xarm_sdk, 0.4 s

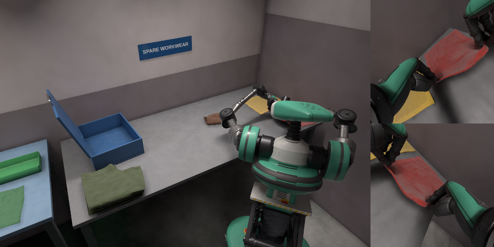R 596 16 79, 7 -5 -100, 86 -50 9, 0, tips 16 39 124, 22 53 126, 5 52 124, -13 47 122, -27 48 109. L 710 143 82, 7 -7 -99, -67 74 -10, 0, tips 14 -45 123, 21 -50 125, 5 -50 125, -12 -47 122, -28 -49 110. Base. Camera -965 88 1003, 76 35 -55, 39 -92 -4
right.set_servo_cartesian([595.7, 15.5, 79.0, 175.0, 0.4, 60.2])
right.set_gripper_position(0)
right.move_thumb(15.7, 39.0, 124.4)
right.move_index(21.9, 53.0, 126.4)
right.move_middle(4.7, 52.3, 124.3)
right.move_ring(-12.5, 46.7, 122.0)
right.move_little(-27.2, 48.4, 109.4)
left.set_servo_cartesian([710.1, 142.7, 82.1, -174.2, 0.2, -138.0])
left.set_gripper_position(0)
left.move_thumb(13.7, -45.4, 123.0)
left.move_index(20.6, -50.2, 125.5)
left.move_middle(5.4, -49.6, 124.8)
left.move_ring(-12.4, -47.0, 121.9)
left.move_little(-28.1, -49.2, 109.6)
base.move(0.0, 0.0, 0.0)

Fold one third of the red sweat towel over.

right.set_servo_cartesian([598.7, 13.6, 88.6, 174.5, 0.0, 60.1])
right.move_thumb(19.7, 71.4, 108.1)
right.move_index(19.1, 32.9, 117.2)
right.move_middle(4.9, 45.5, 120.8)
right.move_ring(-12.5, 47.4, 121.9)
right.move_little(-27.1, 48.4, 109.4)
left.set_servo_cartesian([711.9, 140.8, 89.8, -174.2, 0.2, -138.0])
left.move_thumb(19.4, -73.5, 107.6)
left.move_index(19.4, -32.0, 116.9)
left.move_middle(5.0, -41.0, 120.3)
left.move_ring(-12.4, -46.9, 121.9)
left.move_little(-28.0, -49.1, 109.6)
